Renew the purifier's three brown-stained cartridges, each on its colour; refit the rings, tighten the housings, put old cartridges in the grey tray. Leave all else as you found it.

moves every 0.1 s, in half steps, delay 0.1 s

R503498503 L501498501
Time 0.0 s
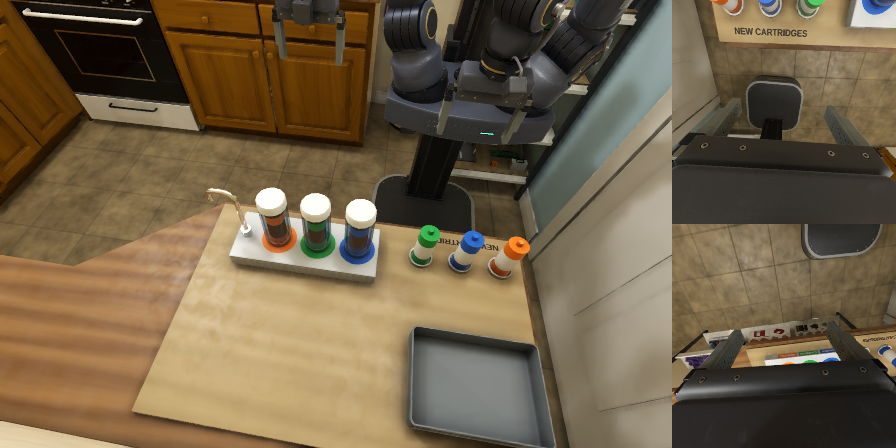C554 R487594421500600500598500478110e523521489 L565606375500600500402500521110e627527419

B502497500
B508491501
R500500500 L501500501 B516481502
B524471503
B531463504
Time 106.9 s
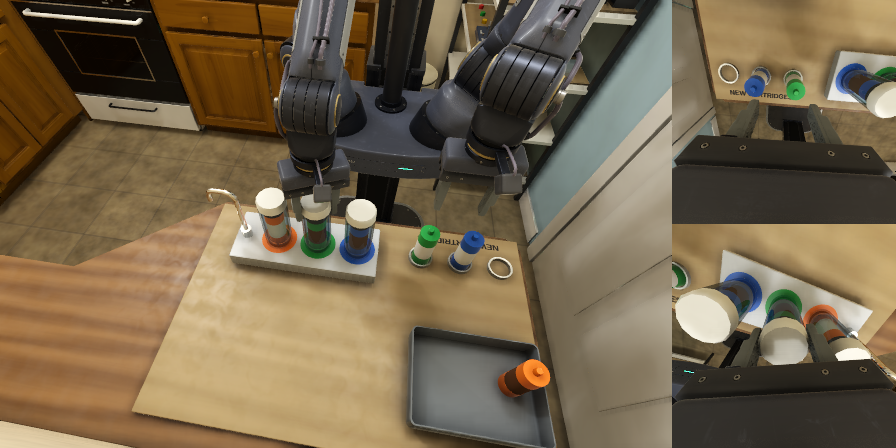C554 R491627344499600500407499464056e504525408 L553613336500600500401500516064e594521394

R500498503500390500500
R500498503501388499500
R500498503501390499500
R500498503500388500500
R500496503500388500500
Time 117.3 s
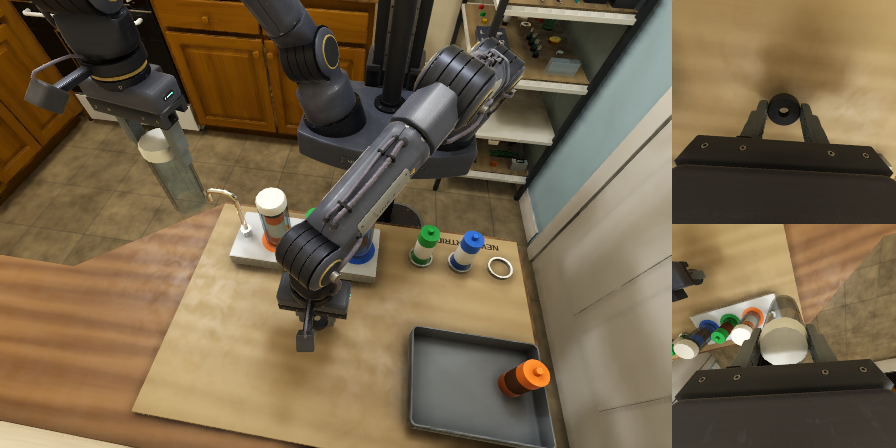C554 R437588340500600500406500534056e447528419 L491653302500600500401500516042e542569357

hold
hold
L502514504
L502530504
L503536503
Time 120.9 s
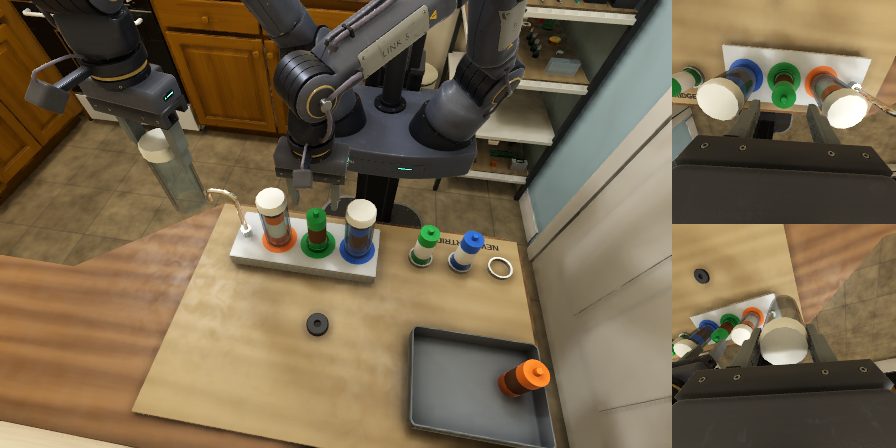C554 R437588340500600500406500534056e447528418 L490621344500600500401500516061e553533383

L503562503
L503550503
L501536501
L501524501
hold
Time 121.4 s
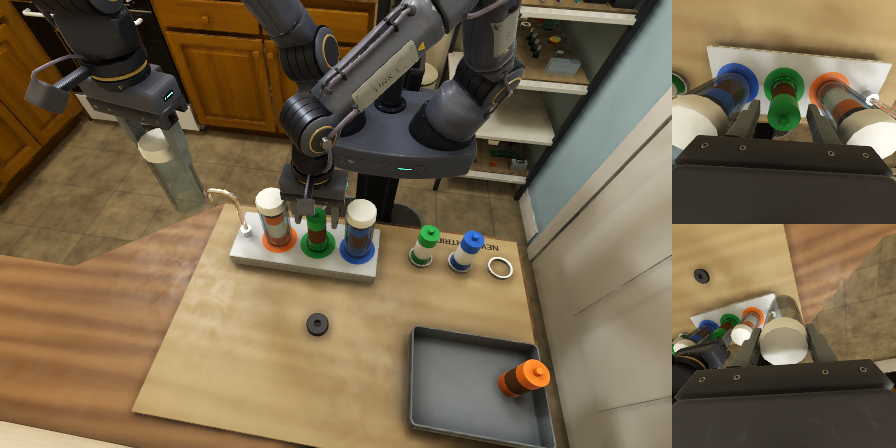C554 R437588340500600500406500534056e447528418 L490634344500600500401500516061e549537380

hold
L503498500
L501498501500500500460
L501498501500500500460
L503498503500500500460
L503498503500500500460
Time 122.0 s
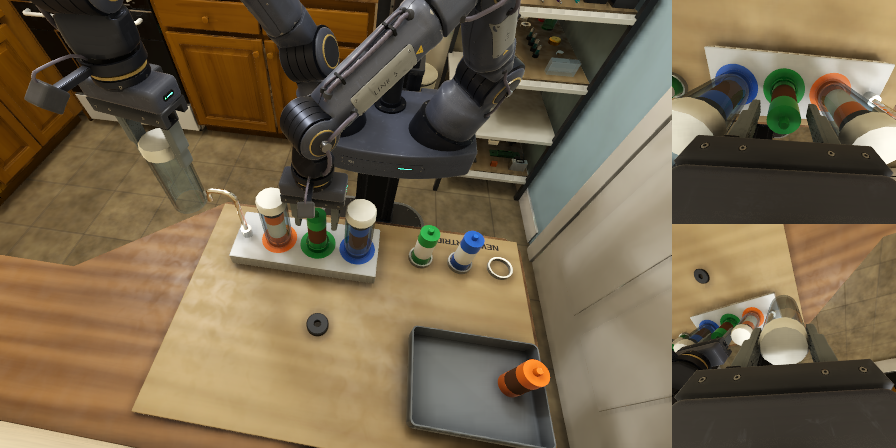C554 R437588340500600500406500534056e447528418 L490635344500600500401500516054e548537379

L501498501499500501460
hold
L501486501
L504462501
L507448490
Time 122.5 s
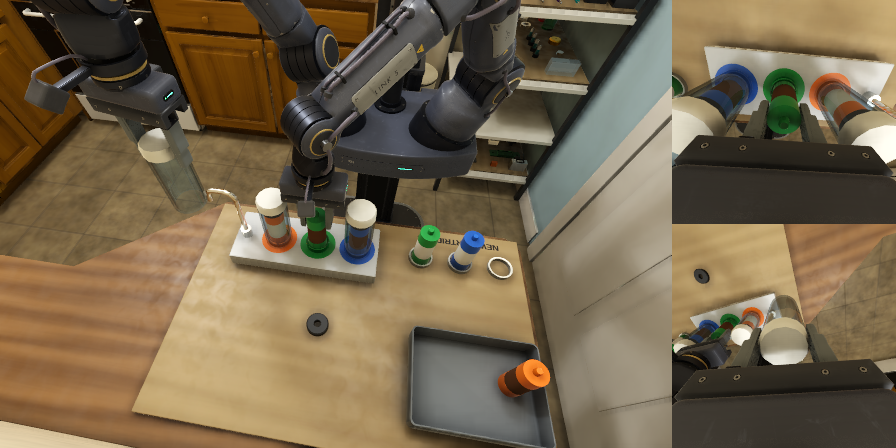C554 R437588340500600500406500534056e447528418 L490635344500600500401500516038e549537380

L515452470
L527470443
L537484417
L550494404
L562498405
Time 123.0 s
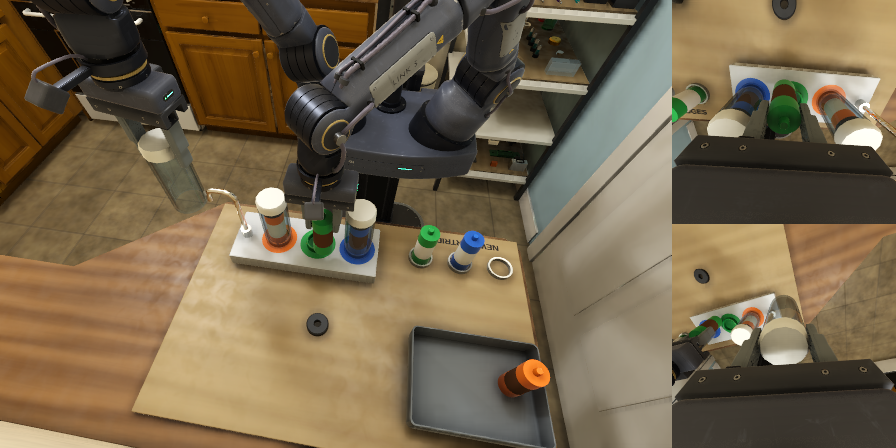C554 R437588340500600500406500534056e447528418 L495625333500600500401500516038e553537377

L575500411
L584502420
L591502429500500500500
L594502438
L599504445
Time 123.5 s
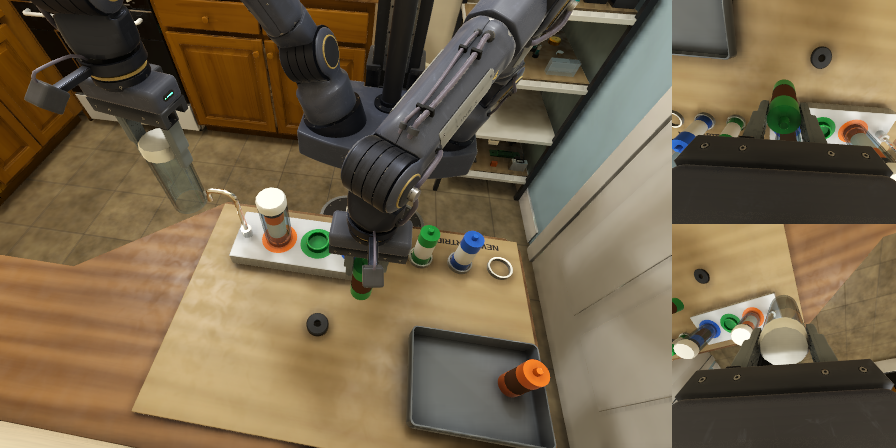C554 R437588340500600500406500534056e447528418 L514626311500600500401500516038e562541367

L602506447
L603504446
L603504446
L600504446
L600504449
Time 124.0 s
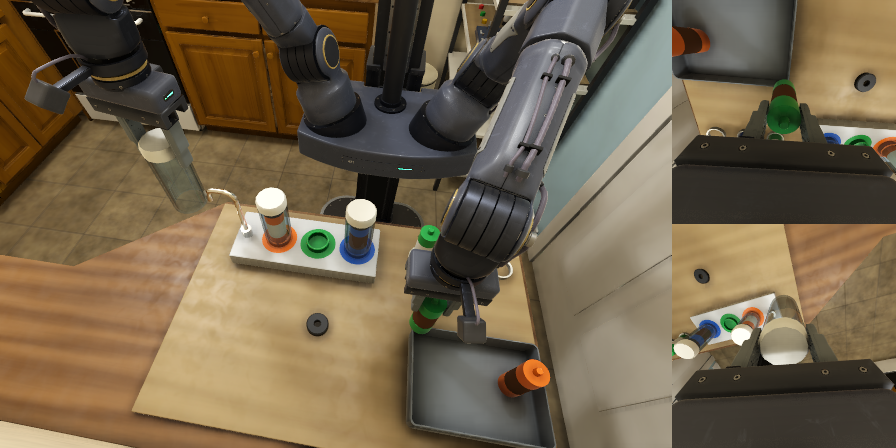C554 R437588340500600500406500534056e447528418 L540628296500600500401500516038e574543362

L588504454
L573504464
L545502479
L521498489
hold
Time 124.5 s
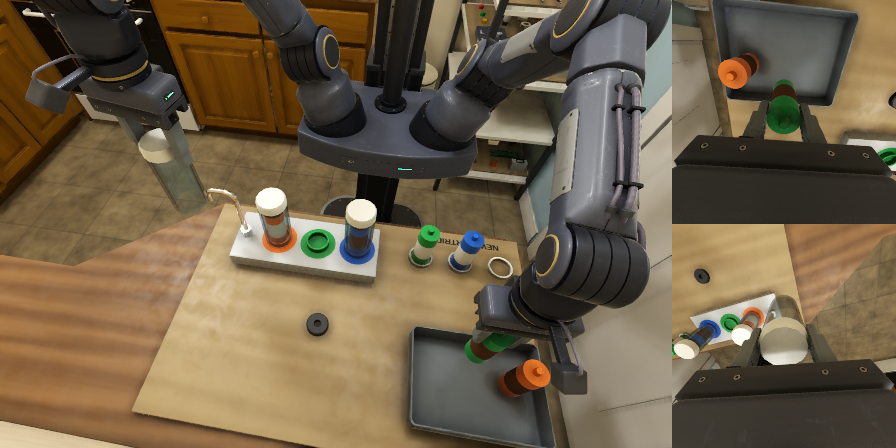C554 R437588340500600500406500534056e447528418 L560629285500600500401500516038e583547357

L500498503
hold
hold
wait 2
L499498501
hold
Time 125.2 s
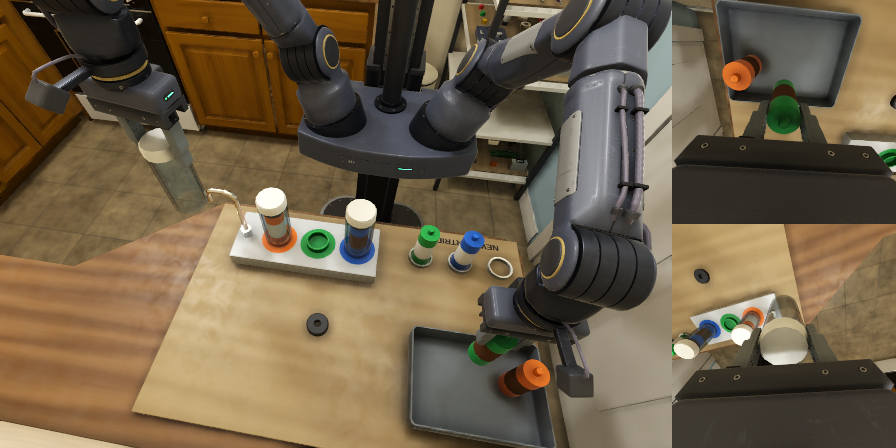C554 R437588340500600500406500534056e447528418 L561629285500600500401500516038e583547357

hold
hold
L502518504
L502540504
L501556501
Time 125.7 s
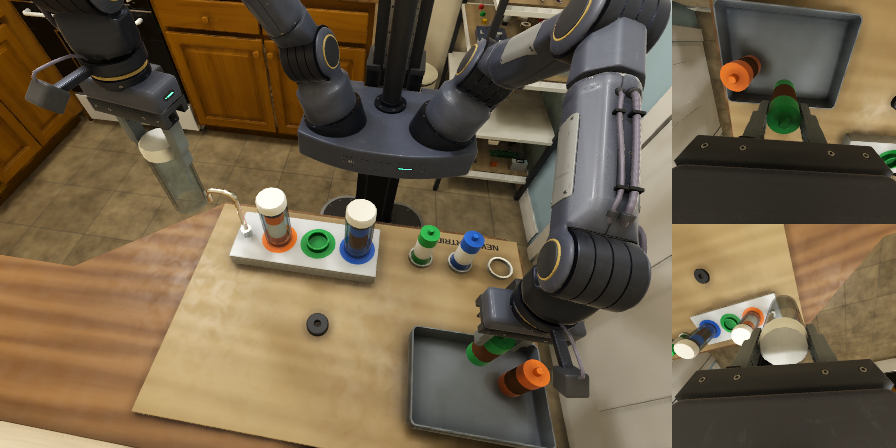C554 R437588340500600500406500534056e447528418 L560631285500600500401500516038e583548357

L501558501
L501544501
L500528503
L500512503
L501506501500498500516
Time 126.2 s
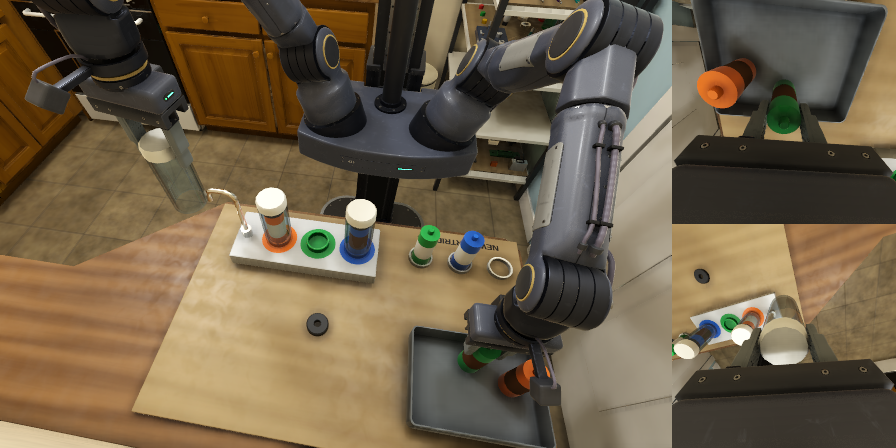C554 R437588340500600500406500534056e447528418 L560643285500600500401500516038e582552353

L501502501
L501502501500500500500
hold
hold
hold
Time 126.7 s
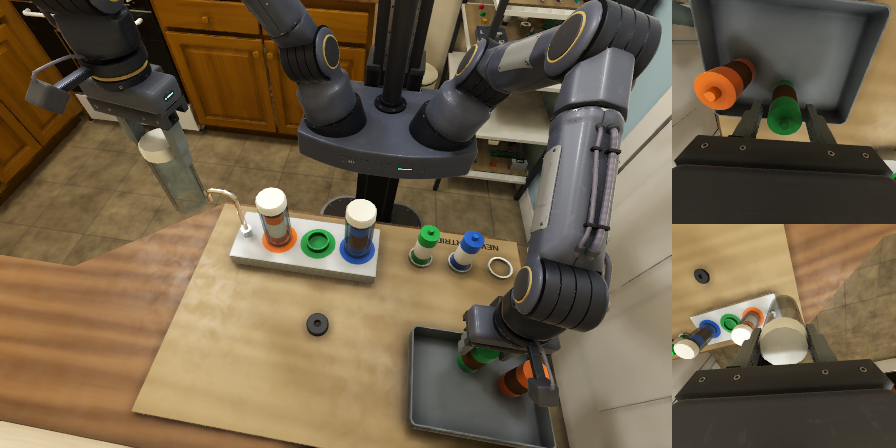C554 R437588340500600500406500534056e447528418 L560644285500600500401500516054e582552353

L501494501
L501476501
L502454504
L498424514
L492410531
L486424561
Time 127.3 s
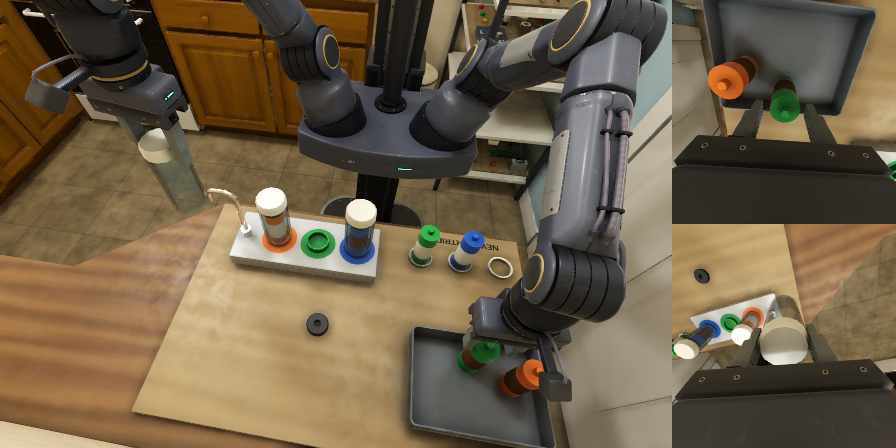C554 R437588340500600500406500534056e447528418 L560635286500600500401500516054e583549356

L481454590500500500506
L478484605
L475498611
L474506615
L475510614
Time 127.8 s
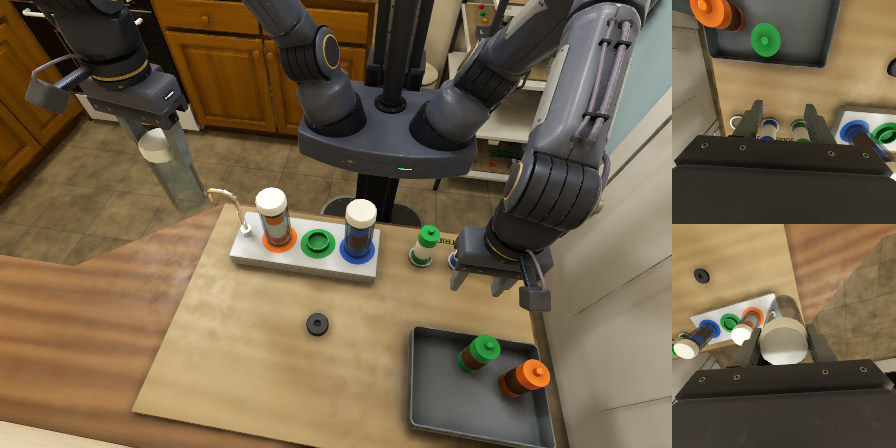C554 R437588340500600500406500534056e447528418 L555625308500600500401500516057e586533372

L475512614
L475514611
L479512593
L485508568
L493504537
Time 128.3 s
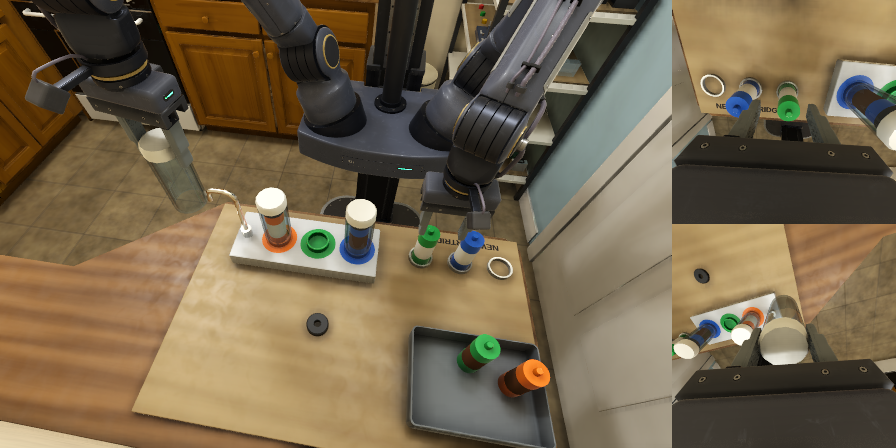C554 R437588340500600500406500534056e447528418 L548628335500600500401500516060e588525386

hold
L503500503
hold
L503504503
L500524503
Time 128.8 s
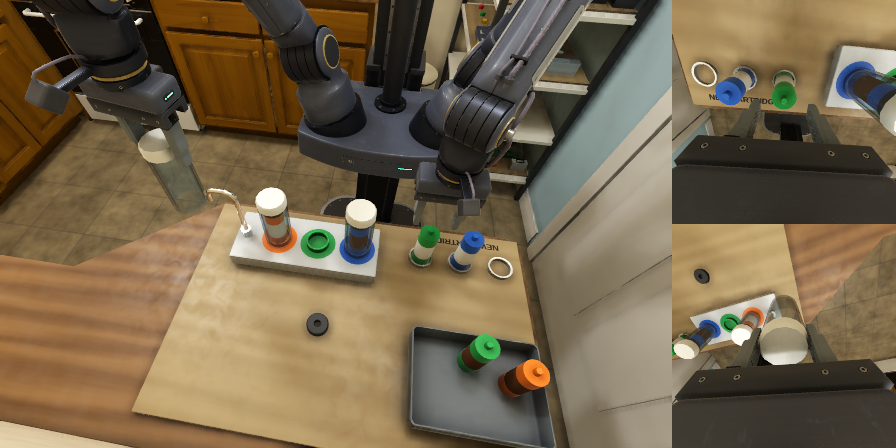C554 R437588340500600500406500534056e447528418 L547629340500600500401500516060e588524388

L500546503
L500560500
L501560501
L501546501
L500530503
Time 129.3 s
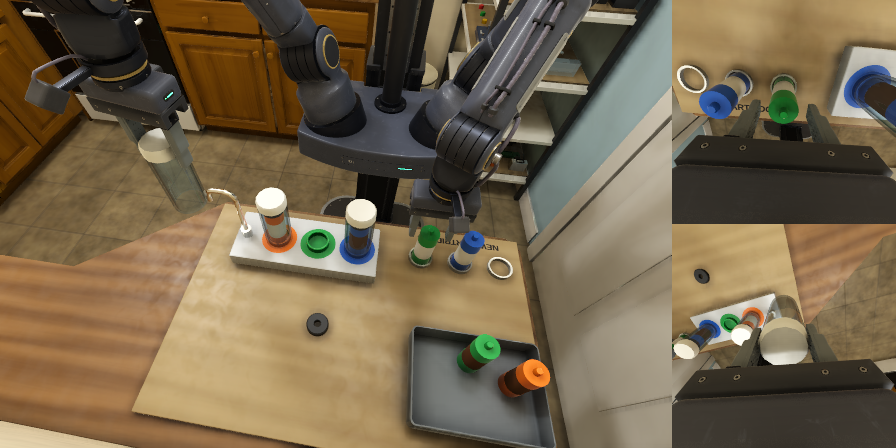C554 R437588340500600500406500534056e447528418 L547640340500600500401500516060e584527382

L501514501
hold
L501498501
L500498503500500500460
L500498503500500500460
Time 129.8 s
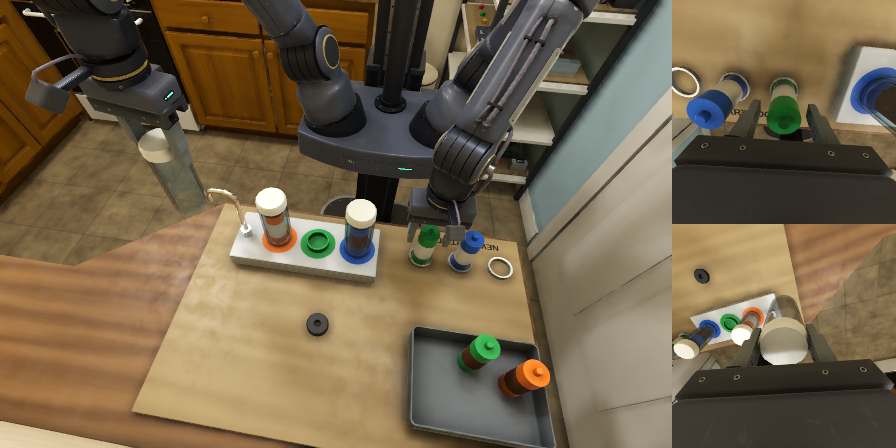C554 R437588340500600500406500534056e447528418 L547644340500600500401500516060e582528379

L501498501500500500460
hold
hold
L501500501500500500460
L501500501500500500490
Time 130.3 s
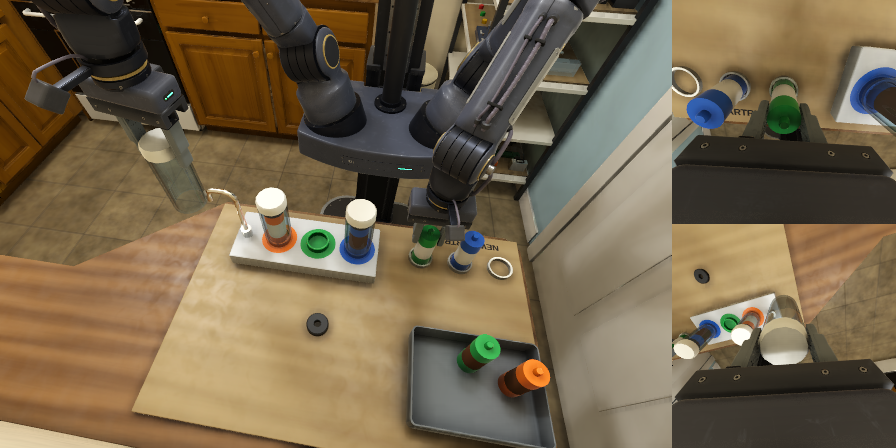C554 R437588340500600500406500534056e447528418 L547644340500600500401500516038e582528380

L501500501500500500490
L501496501500500500490
L501474501
L499452499
L494450483
L488462461
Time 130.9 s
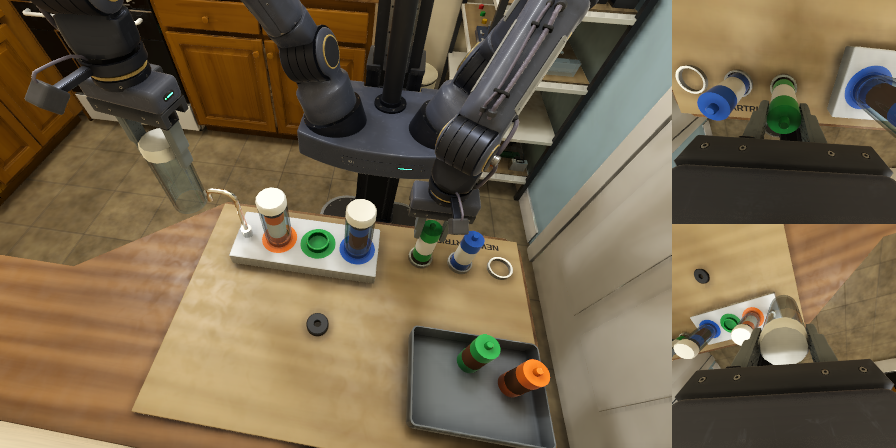C554 R437588340500600500406500534056e447528418 L546638339500600500401500516038e584526382

L478478433
L466488410
L449494411
L431492421
L416490449
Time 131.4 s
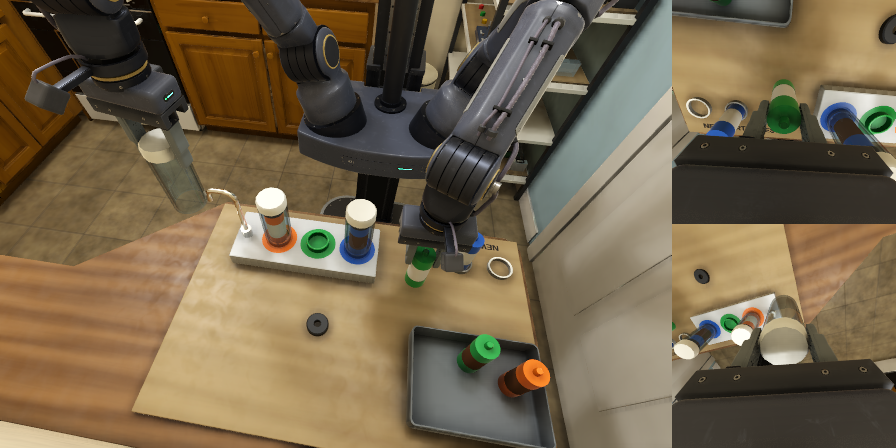C554 R437588340500600500406500534056e447528418 L537634320500600501401500516038e578532374

L402488470
L397488493
L393486509
L396486526
L399486540
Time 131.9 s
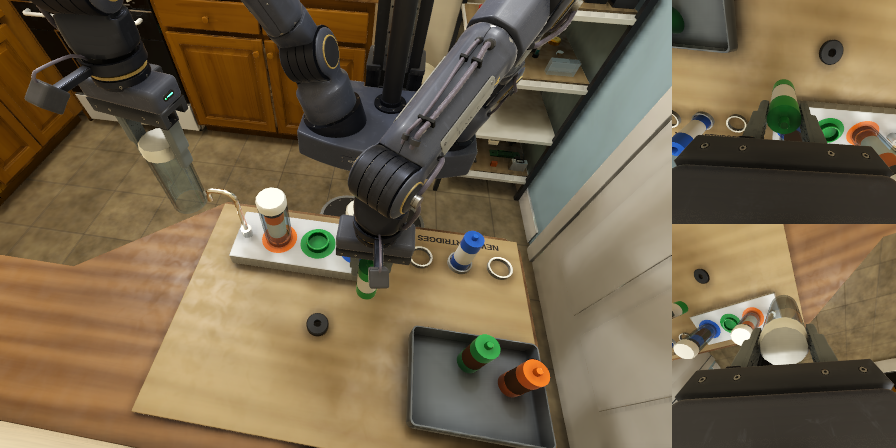C554 R437588340500600500406500534056e447528418 L511631315500600501401500516038e562540368

L415488558
L427488574e467494526
L449492589e483482533
L466494597
L486496585
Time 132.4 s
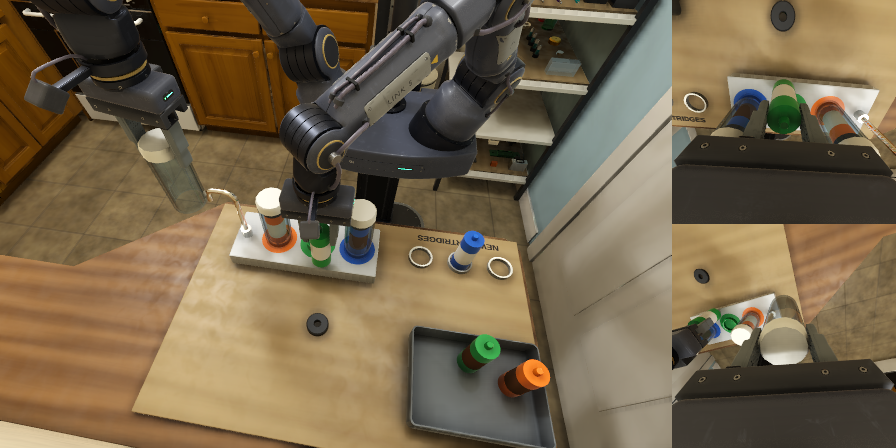C554 R437588340500600500406500534056e447528418 L492629333500600500401500516038e551540374

L496496565
L501498534
hold
hold
hold
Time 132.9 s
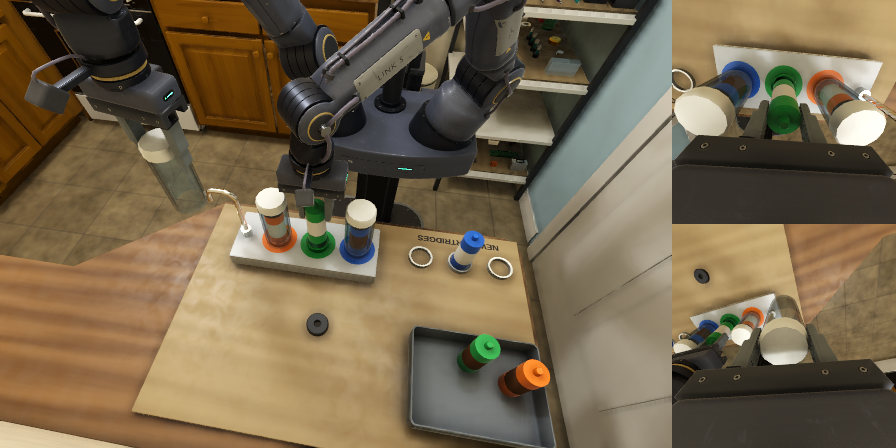C554 R437588340500600500406500534056e447528418 L490629344500600500401500516038e551536380

L503498503
hold
L503504503
L502518504
L502526504
L503524503
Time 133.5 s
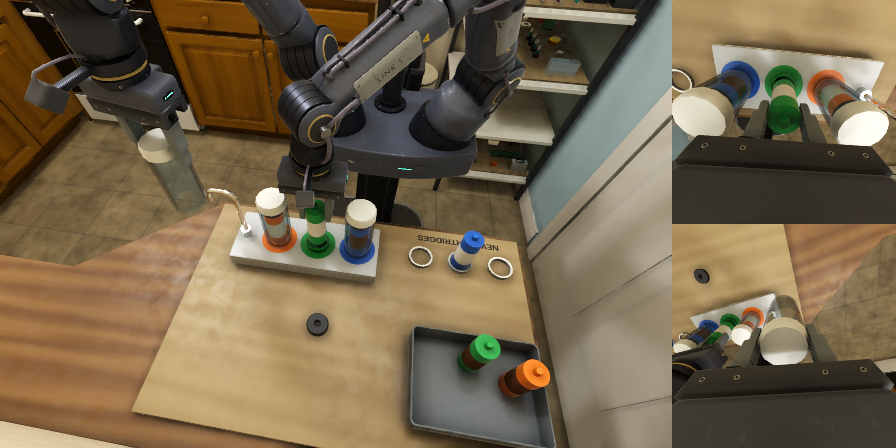C554 R437588340500600500406500534056e447528418 L490630344500600500401500516038e551536380

L503518500
L503516503
L501512501
hold
L501500501
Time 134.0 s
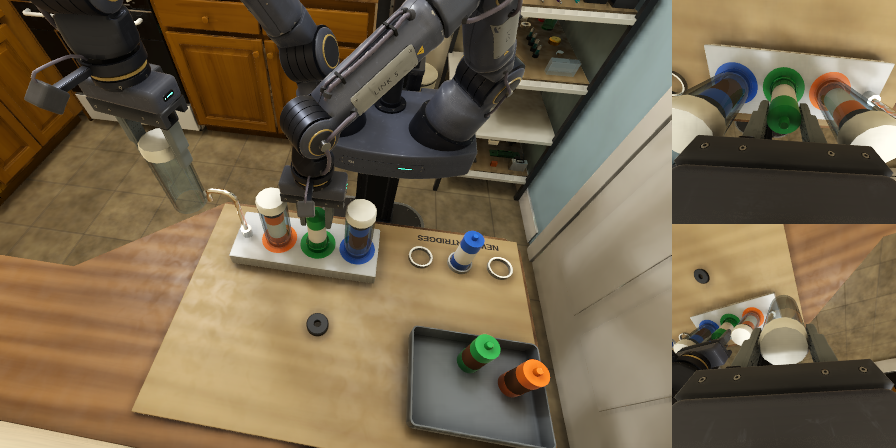C554 R437588340500600500406500534056e447528418 L490635344500600500401500516038e549538378

hold
hold
L501500501499500501518
hold
hold
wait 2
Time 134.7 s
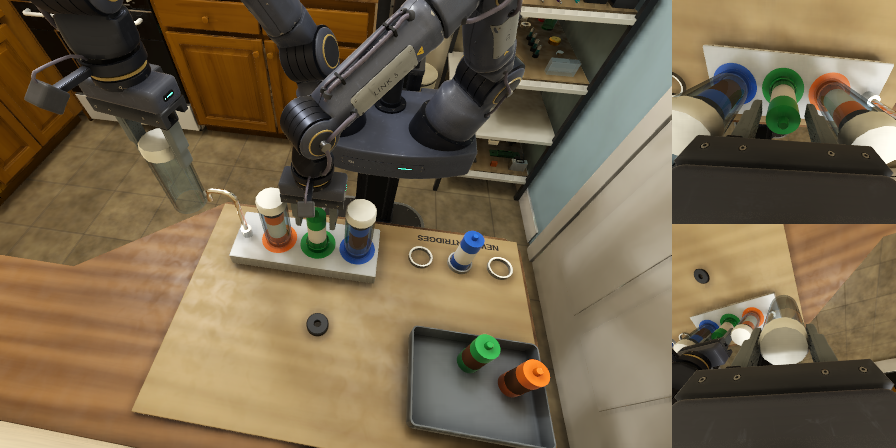C554 R437588340500600500406500534056e447528418 L490636344500600500401500516056e549538379

hold
L503486503
L503466503
L501440499
L503418491
L504418479
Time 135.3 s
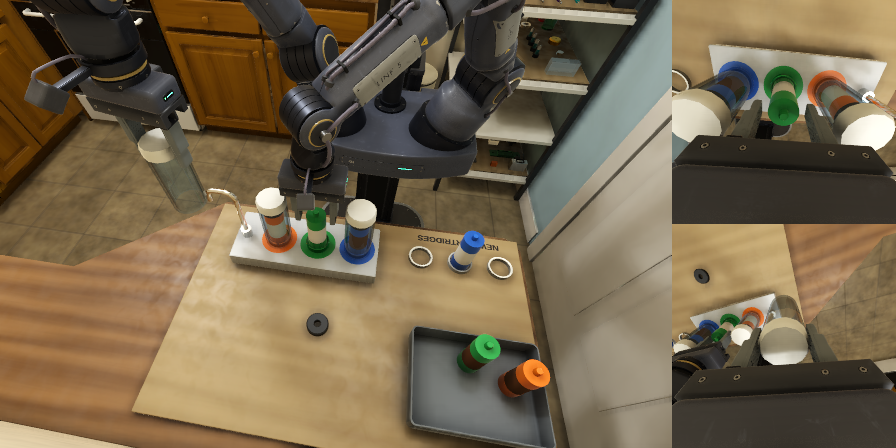C554 R437588340500600500406500534056e447528418 L490630344500600500401500516056e551536380

L503440462
L504480443501500499508
L504520429
L502548422
L503564423
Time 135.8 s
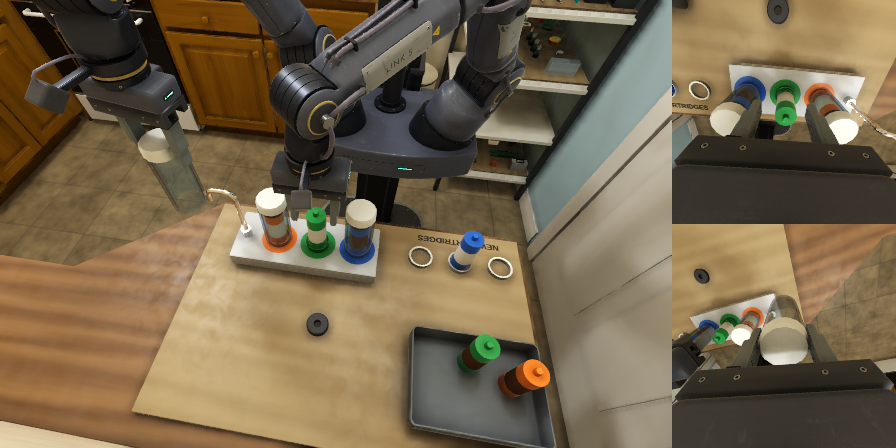C554 R437588340500600500406500534056e447528418 L490619332500600501401500516064e551538376

L505574425
L505576428
L504578429
L504576432
L503566442
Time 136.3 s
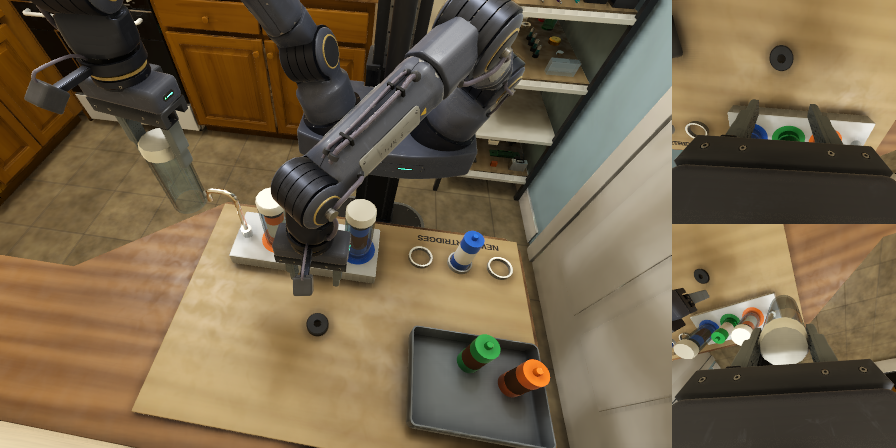C554 R437588340500600500406500534056e447528418 L491638313500600501401500516064e545554363

L503554453
L502534472
L502514489
hold
hold
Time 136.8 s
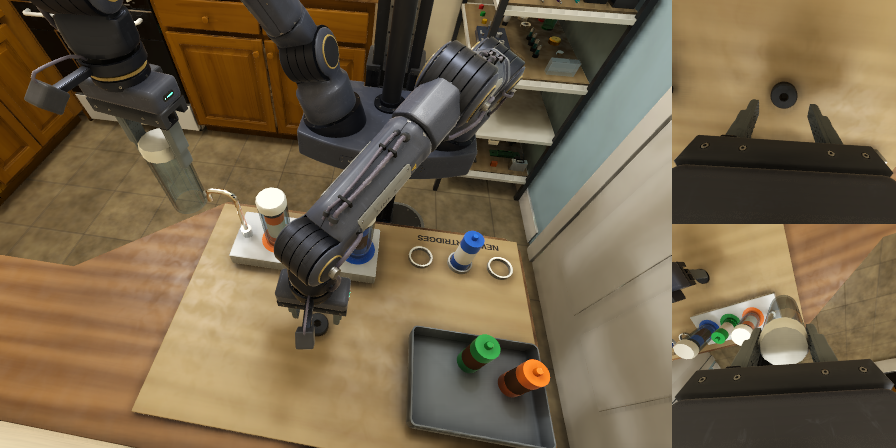C554 R437588340500600500406500534056e447528418 L491650302500600501401500516064e542568357

hold
hold
L501516501
L500534503
L501544501
L501540501
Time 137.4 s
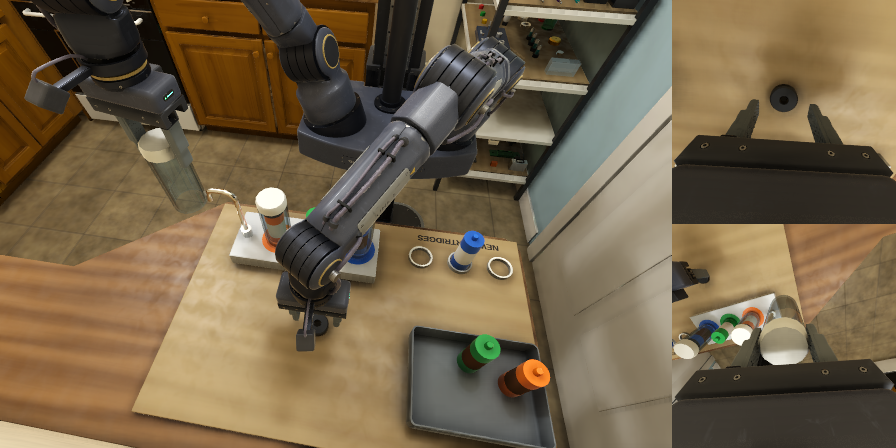C554 R437588340500600500406500534056e447528418 L491654302500600500401500516064e542569356

L503532503
L503522503
L501510501
hold
hold
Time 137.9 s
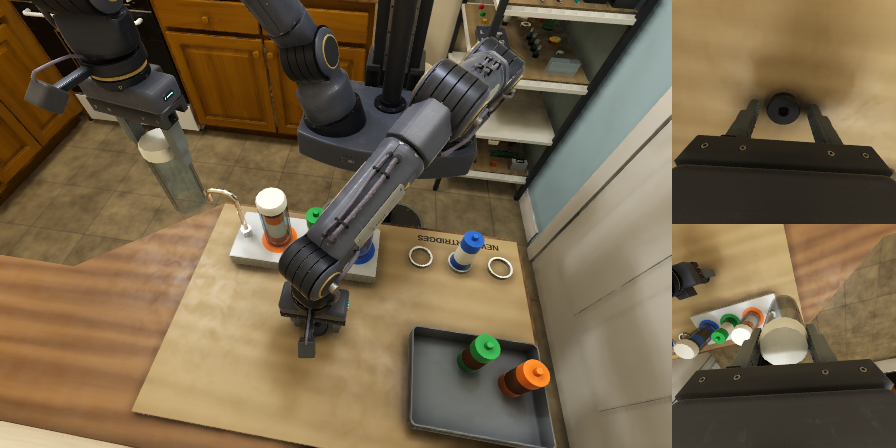C554 R437588340500600500406500534056e447528418 L491661302500600500401500516064e541573355

L503498503499500501460
L503498503499500501460
L501496501500500500460
L501496501500500500460
L501498501500500500460
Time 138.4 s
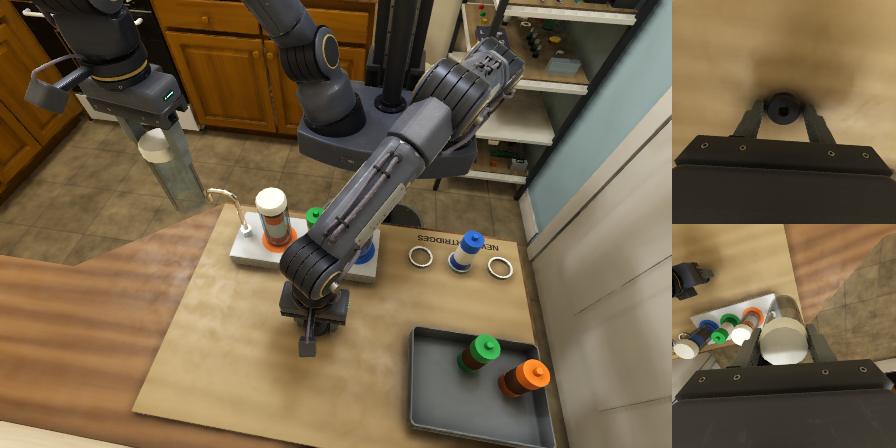C554 R437588340500600500406500534056e447528418 L491661302500600500401500516046e541573355

L504498501500500500490
L503494500500500500490
L501474501500500500490
L502448504
L502424516
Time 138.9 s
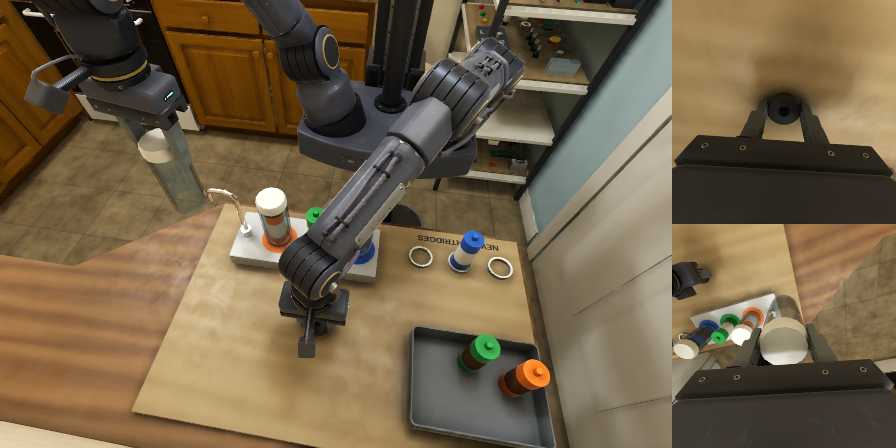C554 R437588340500600500406500534056e447528418 L491660302500600500401500516042e541572356

L502412530
L501410548
L503418561
L502424574
L502430579
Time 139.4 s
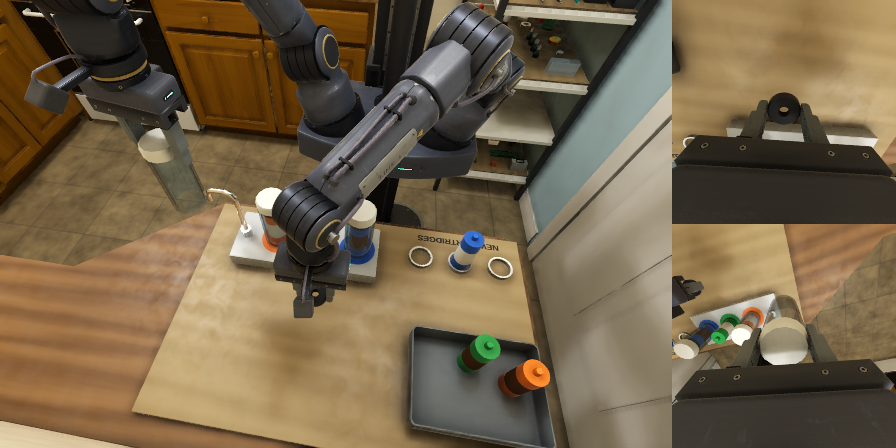C554 R437588340500600500406500534056e447528418 L491639311500600500401500516042e545556363

L501436583
L502442585
L501450589
L501460589
L501476575
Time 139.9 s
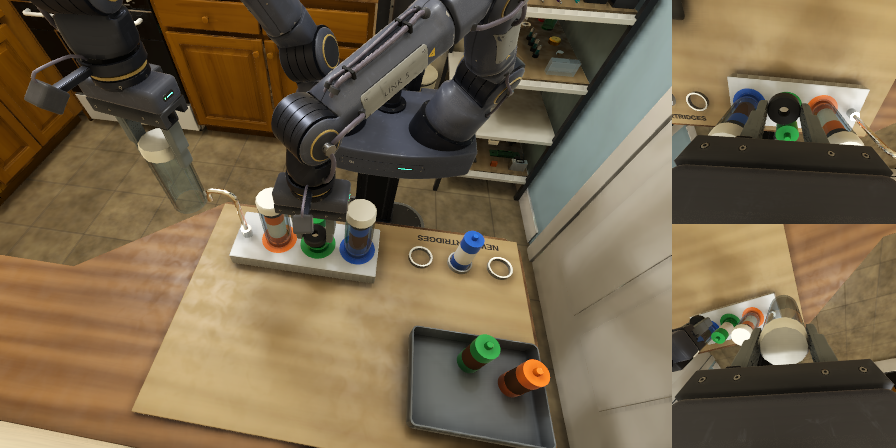C554 R437588340500600500406500534056e447528418 L491623332500600500401500516042e551539376

L502488557
L502494532
hold
hold
hold
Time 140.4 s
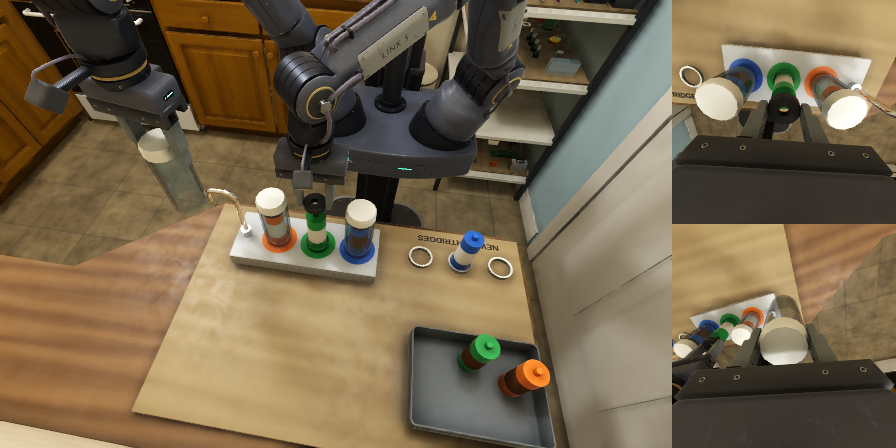C554 R437588340500600500406500534056e447528418 L490620344500600500401500516042e553533382

hold
hold
L504500501
hold
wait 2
L501512501
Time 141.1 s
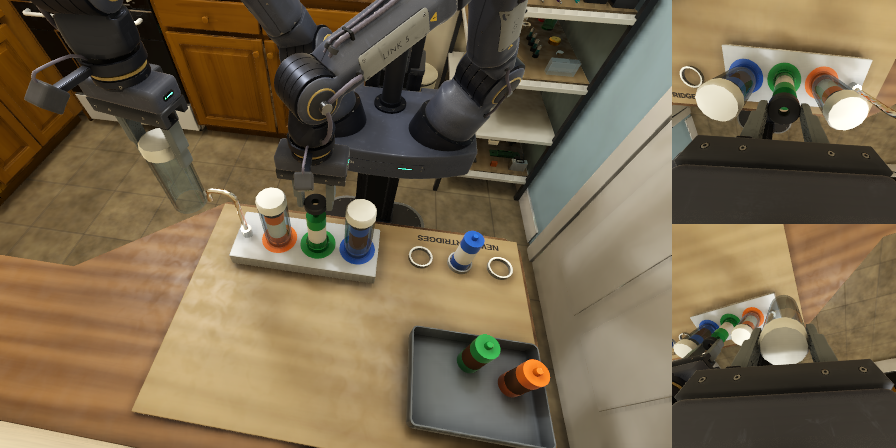C554 R437588340500600500406500534056e447528418 L491620344500600500401500516042e553533382

L501524501
L503528503
L503522503
L503518503
L501516501
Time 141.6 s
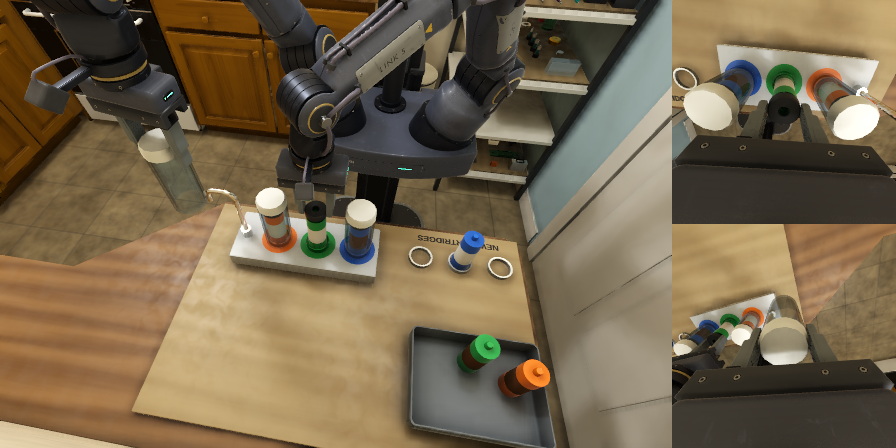C554 R437588340500600500406500534056e447528418 L491626344500600500401500516042e552534381

L501510501
hold
hold
L503500503500500500516
hold
hold
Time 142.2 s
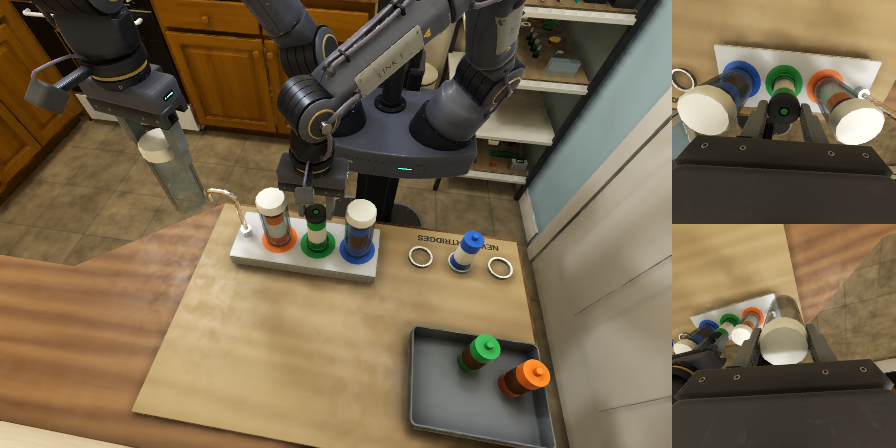C554 R437588340500600500406500534056e447528418 L490628344500600500401500516042e551535381

hold
hold
hold
L503484500
L503460500
L501440501
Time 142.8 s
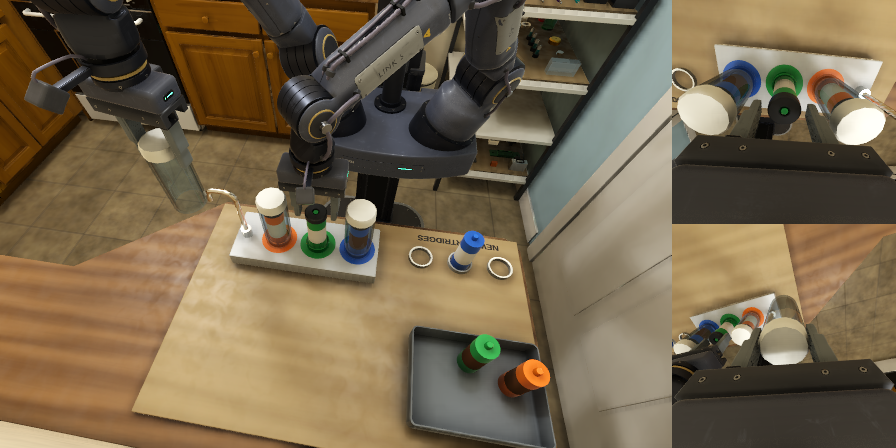C554 R437588340500600500406500534056e447528418 L491627344500600500401500516058e551535381

L502430504
L513438501499500501506
L532454498
L562472493500500500500
L592488487
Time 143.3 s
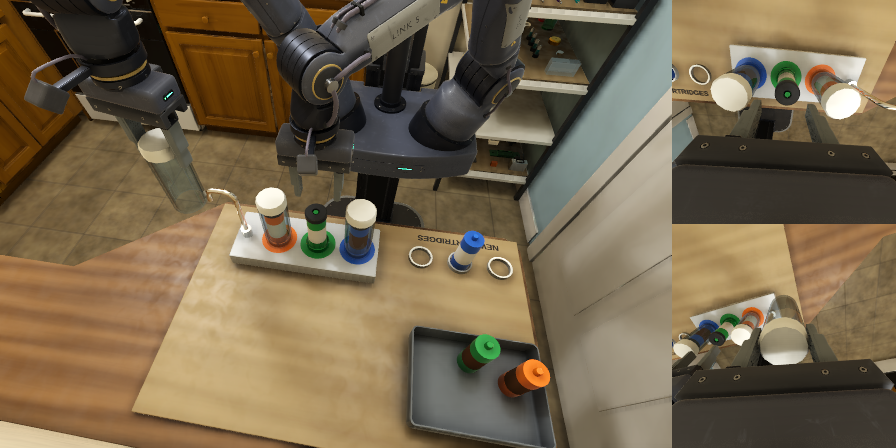C554 R437588340500600500406500534056e447528418 L493612344499600500401500516058e557530384

R516498504500496500500 L613498485
R538498503500490500500 L617502487
R567500505500480500500 L618502485
R588502506500474500500 L616502485
R599504508500468500500 L617502487
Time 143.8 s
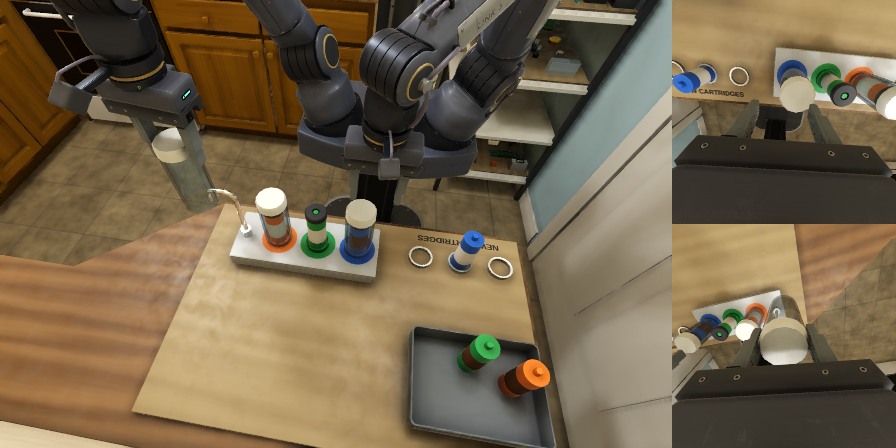C554 R444588341500600500404500527056e448528419 L520611340499600500401499516064e576524388

R605502508500466500500 L617502487
R605502508500468500500 L616502485
R608504508500468500500 L618504485
R603504507500468500500 L614502487
R602502508500468500500 L614502487
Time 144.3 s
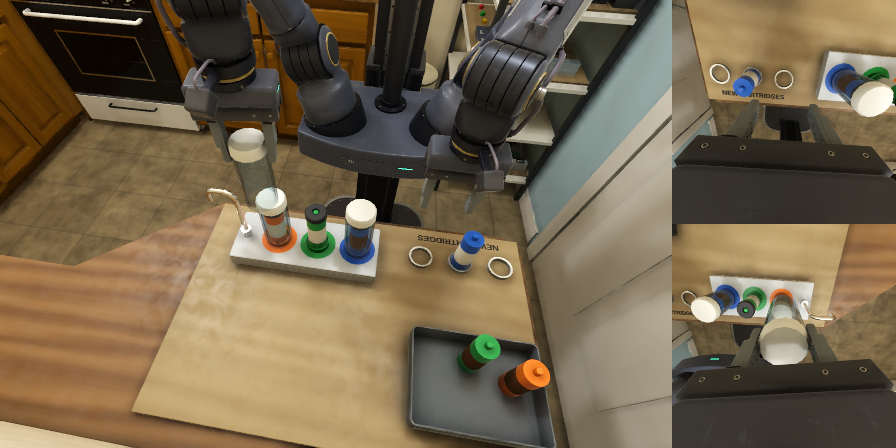C554 R470590342500600500400500498056e452526419 L550612336499600500401499516064e593522394

R588502509500470500500 L603502487
R572502508499476499500 L585502489
R543502504500486497500 L551500496
R520500502 L523500499
L504498501
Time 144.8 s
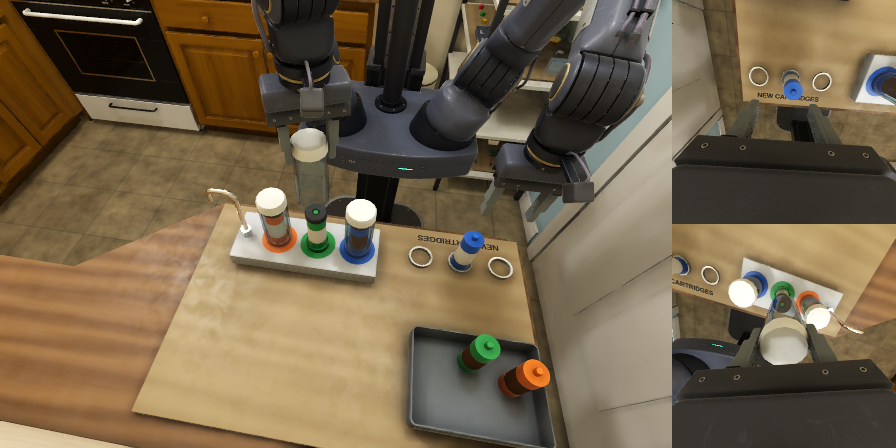C554 R490591344500600500403500475056e455526414 L573613333499600500401499516064e602521399

R500498503500500500500
hold
hold
R497498503
L497498503
R497498503
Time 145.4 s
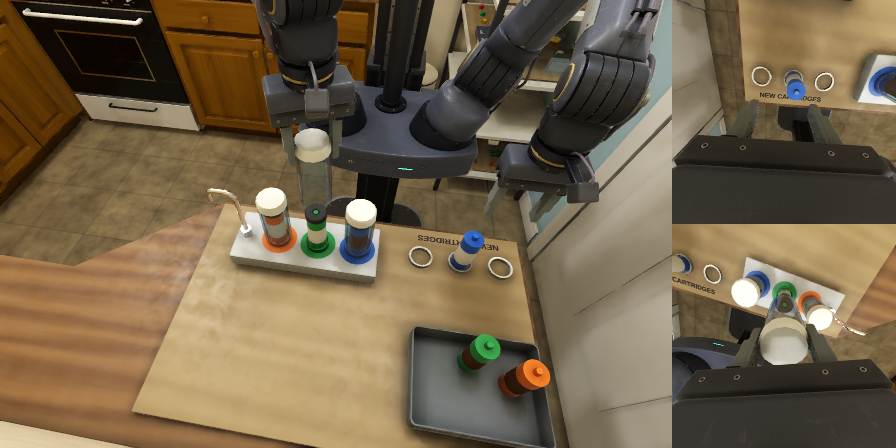C554 R491591344500600500403500475056e455526414 L574613333500600500401500516064e602521399

hold
hold
hold
R500516503
R500534503
R500546503
